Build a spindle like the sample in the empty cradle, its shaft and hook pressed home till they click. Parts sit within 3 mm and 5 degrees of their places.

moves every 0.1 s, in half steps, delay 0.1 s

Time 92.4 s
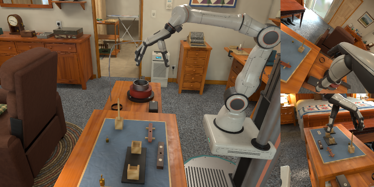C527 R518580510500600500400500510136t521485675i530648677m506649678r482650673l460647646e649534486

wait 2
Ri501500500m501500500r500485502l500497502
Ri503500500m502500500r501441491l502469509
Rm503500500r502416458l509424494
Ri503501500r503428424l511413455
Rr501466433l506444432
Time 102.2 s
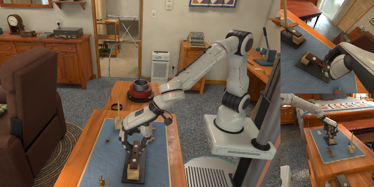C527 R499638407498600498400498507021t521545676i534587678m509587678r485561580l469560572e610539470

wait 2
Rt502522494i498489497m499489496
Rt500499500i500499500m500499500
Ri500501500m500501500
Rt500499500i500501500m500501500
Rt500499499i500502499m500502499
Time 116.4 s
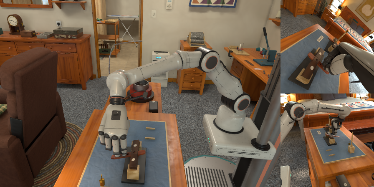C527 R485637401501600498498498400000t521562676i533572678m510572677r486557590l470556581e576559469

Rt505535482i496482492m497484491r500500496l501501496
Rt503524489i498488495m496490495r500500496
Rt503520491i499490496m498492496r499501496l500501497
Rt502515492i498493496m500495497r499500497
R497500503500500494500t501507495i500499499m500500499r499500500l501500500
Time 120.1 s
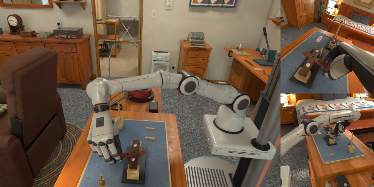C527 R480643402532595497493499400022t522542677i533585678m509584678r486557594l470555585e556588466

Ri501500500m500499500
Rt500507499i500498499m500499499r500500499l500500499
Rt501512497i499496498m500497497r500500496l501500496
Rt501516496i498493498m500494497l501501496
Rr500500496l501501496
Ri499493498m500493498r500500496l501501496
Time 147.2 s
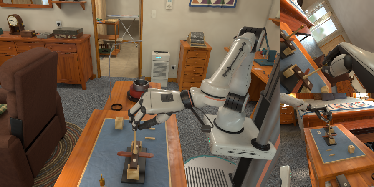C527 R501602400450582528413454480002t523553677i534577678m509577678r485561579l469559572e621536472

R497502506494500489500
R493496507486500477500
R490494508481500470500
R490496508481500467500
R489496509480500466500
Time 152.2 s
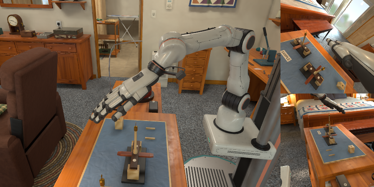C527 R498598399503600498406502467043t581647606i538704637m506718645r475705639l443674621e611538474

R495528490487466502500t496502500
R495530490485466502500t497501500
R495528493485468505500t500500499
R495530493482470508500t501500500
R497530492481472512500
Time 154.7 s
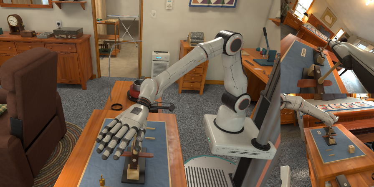C527 R493628388479589460462455419042t579648606i538704637m506718645r475705639l443674621e600541476

R501504499
R503492500
R503472500
R501448501
R506420505
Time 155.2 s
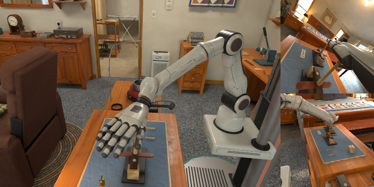C527 R493623388480588458462453420042t579648606i538704637m506718645r475705639l443674621e602541477

R516404512
R534406522
R547422531
R544446529
R532464521
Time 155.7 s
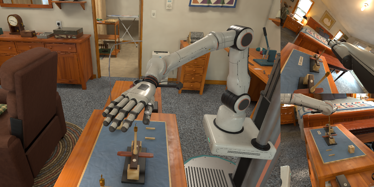C527 R502602393479588457462453420042t579648606i538704637m506718645r475705639l443674621e616535483

R518486510
hold
hold
hold
hold
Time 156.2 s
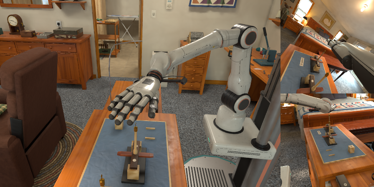C527 R504600394480588458462453420042t579648606i538704637m506718645r475705639l443674621e618535484

hold
hold
hold
hold
hold
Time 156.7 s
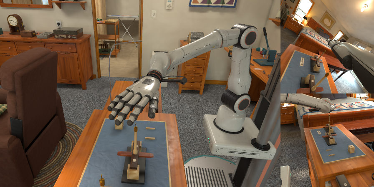C527 R504600394480588458462453420042t579648606i538704637m506718645r475705639l443674621e618535484

hold
hold
hold
hold
hold
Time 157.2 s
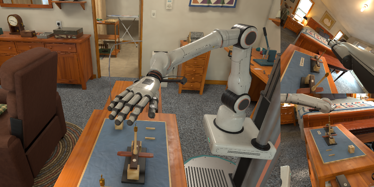C527 R504600394480588458462453420042t579648606i538704637m506718645r475705639l443674621e618535484

done
